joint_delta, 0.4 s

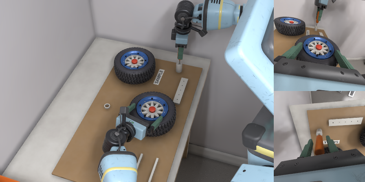R joints 102 36 -92 60 -91 85 -4, 610 -326 121, 2 -1 -100, -48 88 -1, 45. L joints 66 31 -66 78 -50 43 -79, 537 16 98, 10 -96 -27, -99 -10 0, 110. Torso joints 488. Base. Camera 43 627 1078, 45 -51 -74, -78 -63 -4

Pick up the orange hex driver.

R500500500499499500499460 L502498495498496500505501 B500500500
